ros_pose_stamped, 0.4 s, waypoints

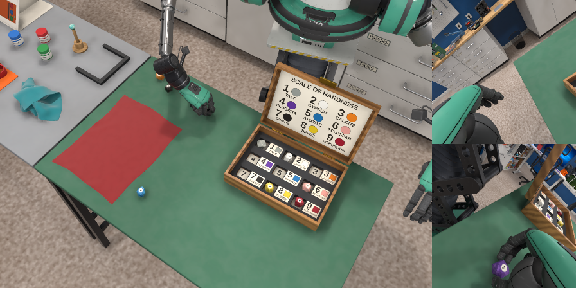R 273 -301 17, 0 0 -100, 4 100 0, 26, tips 15 26 124, 24 66 125, 6 67 125, -10 40 66, -21 39 59. L 503 347 233, 1 0 -100, -98 18 -1, 96, tips 15 12 123, 21 -106 124, 4 -106 125, -13 -107 122, -28 -104 102. Base. Camera 1065 26 1122, -51 -18 -84, -33 95 0
right_pose: {position: {x: 0.2734, y: -0.3012, z: 0.0171}, orientation: {x: 0.021, y: 1.000, z: -0.001, w: 0.002}}
right_gripper: {position: 0.0260}
right_thumb: {thumb_x: 0.0153, thumb_y: 0.0255, thumb_z: 0.1240}
right_index: {index_x: 0.0236, index_y: 0.0658, index_z: 0.1250}
right_middle: {middle_x: 0.0063, middle_y: 0.0673, middle_z: 0.1250}
right_ring: {ring_x: -0.0101, ring_y: 0.0400, ring_z: 0.0661}
right_little: {little_x: -0.0211, little_y: 0.0389, little_z: 0.0594}
left_pose: {position: {x: 0.5026, y: 0.3466, z: 0.2329}, orientation: {x: -0.640, y: 0.768, z: -0.004, w: 0.001}}
left_gripper: {position: 0.0960}
left_thumb: {thumb_x: 0.0150, thumb_y: 0.0120, thumb_z: 0.1231}
left_index: {index_x: 0.0211, index_y: -0.1057, index_z: 0.1242}
left_middle: {middle_x: 0.0040, middle_y: -0.1062, middle_z: 0.1253}
left_ring: {ring_x: -0.0126, ring_y: -0.1069, ring_z: 0.1215}
left_little: {little_x: -0.0281, little_y: -0.1044, little_z: 0.1022}
base: {forward: 0.0000, left: 0.0000, turn_left: 0.000}

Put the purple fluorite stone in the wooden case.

right_pose: {position: {x: 0.2738, y: -0.3013, z: 0.0180}, orientation: {x: 0.021, y: 1.000, z: 0.000, w: 0.002}}
right_gripper: {position: 0.0207}
right_thumb: {thumb_x: 0.0152, thumb_y: 0.0263, thumb_z: 0.1239}
right_index: {index_x: 0.0237, index_y: 0.0623, index_z: 0.1254}
right_middle: {middle_x: 0.0063, middle_y: 0.0608, middle_z: 0.1250}
right_ring: {ring_x: -0.0102, ring_y: 0.0400, ring_z: 0.0657}
right_little: {little_x: -0.0210, little_y: 0.0398, little_z: 0.0589}
left_pose: {position: {x: 0.5031, y: 0.3469, z: 0.2324}, orientation: {x: -0.640, y: 0.768, z: -0.004, w: 0.001}}
base: {forward: 0.0003, left: 0.0001, turn_left: 0.001}
